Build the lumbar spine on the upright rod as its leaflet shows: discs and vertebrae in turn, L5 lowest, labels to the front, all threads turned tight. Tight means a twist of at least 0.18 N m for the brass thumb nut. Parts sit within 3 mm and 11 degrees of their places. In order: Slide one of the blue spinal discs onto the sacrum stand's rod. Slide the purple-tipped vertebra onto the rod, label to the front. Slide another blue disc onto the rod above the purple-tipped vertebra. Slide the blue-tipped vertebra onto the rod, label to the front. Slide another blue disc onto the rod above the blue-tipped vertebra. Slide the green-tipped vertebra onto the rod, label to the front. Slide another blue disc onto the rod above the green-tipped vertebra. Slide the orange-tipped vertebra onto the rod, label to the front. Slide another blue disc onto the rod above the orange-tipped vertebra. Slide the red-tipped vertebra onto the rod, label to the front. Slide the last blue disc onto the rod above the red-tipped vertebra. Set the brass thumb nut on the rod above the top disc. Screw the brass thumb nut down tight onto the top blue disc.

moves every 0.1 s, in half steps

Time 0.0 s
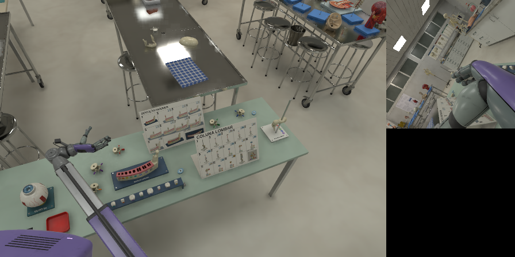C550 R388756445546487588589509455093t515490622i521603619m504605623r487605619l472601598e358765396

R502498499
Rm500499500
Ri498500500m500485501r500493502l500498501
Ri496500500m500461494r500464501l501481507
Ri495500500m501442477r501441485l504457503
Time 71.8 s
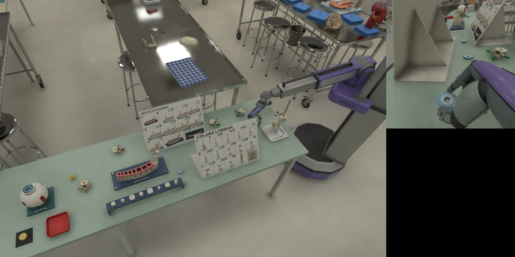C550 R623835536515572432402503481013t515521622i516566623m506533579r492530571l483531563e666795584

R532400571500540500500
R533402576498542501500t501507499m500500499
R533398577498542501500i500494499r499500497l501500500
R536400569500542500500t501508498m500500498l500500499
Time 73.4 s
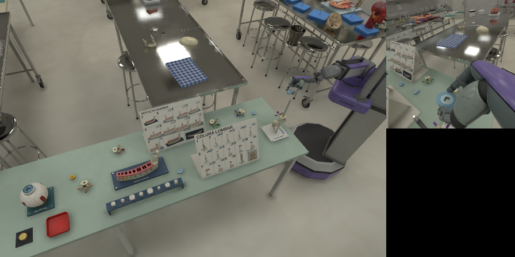C550 R665761545446571456439503579012t515522622i516566623m506532574r492529567l483531559e731735562

R538452482502520499500
R520476490502510499500
hold
Rt501507499i500494499m500500499r500500498
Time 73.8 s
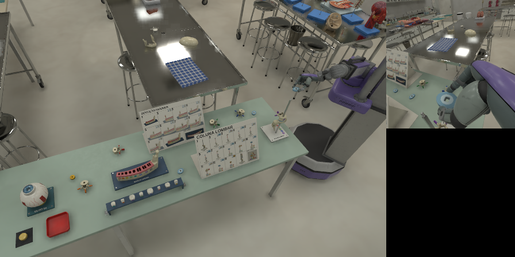C550 R670755543442572461446502584012t515522622i516566623m506532574r492529567l483531559e735729556

Rt502505499i500496499m500500501r500500499l501500502
Rm500501502r500500501l501500503
Rt501506499m500501503r499500502l501500504
Rm500501503
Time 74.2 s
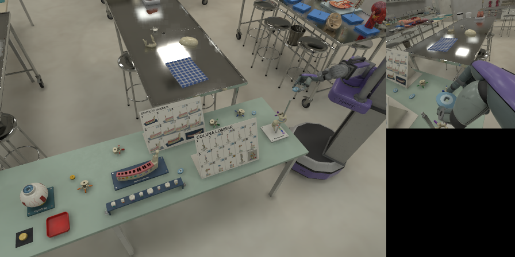C550 R670755543442572461446502584013t517521622i515566623m507533576r492529569l483530561e735729556

hold
hold
R494500492
R485504481
R473508460
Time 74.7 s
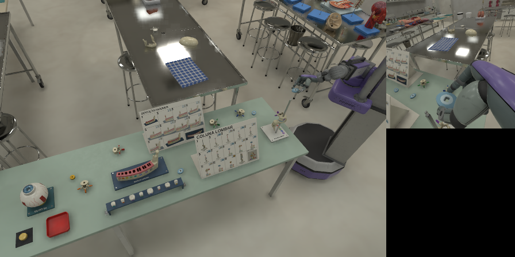C550 R668756541442572461446502584013t517521622i515566623m507534577r492529570l483530562e733730554

R466510448501500502500
R469512449
R477516460501498502500t499506499m500500501r500501500l501501502
R486514478
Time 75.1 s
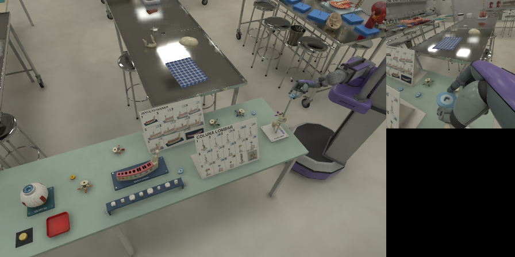C550 R662759531442572462446501584013t516521622i515566623m507534578r492530570l483531563e727731545

R494512492
hold
R502502504
hold
hold
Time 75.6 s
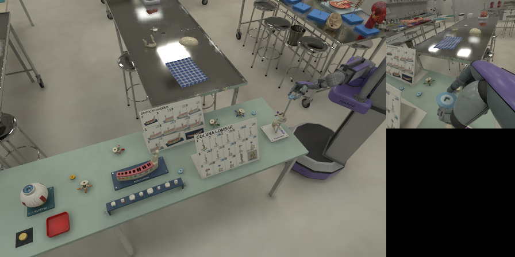C550 R662760531442572462446501584013t515521622i515566623m507534578r492530571l483531563e727733544

hold
R503500501
R504502503
R504506503
R502508504
